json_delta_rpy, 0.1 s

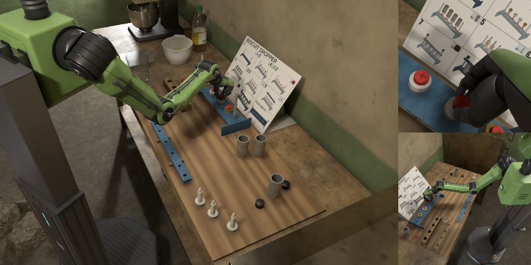R 661 -207 113, 6 12 -99, 95 -31 2, 17, tips 15 31 124, 24 63 125, 6 62 125, -10 43 56. Base. Camera -376 -855 969, 60 45 -66, 60 -80 0

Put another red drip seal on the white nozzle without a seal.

{"arm": {"position": {"x": -0.1, "y": -0.1, "z": -1.6}, "grip": 0.02}}
